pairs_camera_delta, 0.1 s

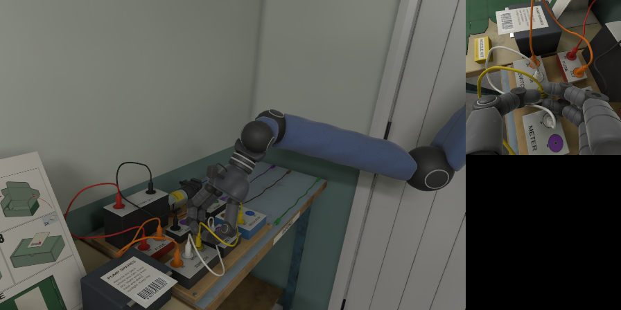R -74 185 716, -50 86 -7, -64 -31 71, 2, tips 0 -16 160, 15 8 160, -15 8 158. Base. Camera 1304, 8 -94 -33

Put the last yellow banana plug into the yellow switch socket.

position x=-1 y=+7 z=+3 rotation rx=+2.6 ry=+1.1 rz=-2.7 grip=-2 thumb thumb_x=+0 thumb_y=+6 thumb_z=-4 index index_x=+0 index_y=-5 index_z=-2 middle middle_x=+0 middle_y=+0 middle_z=+0
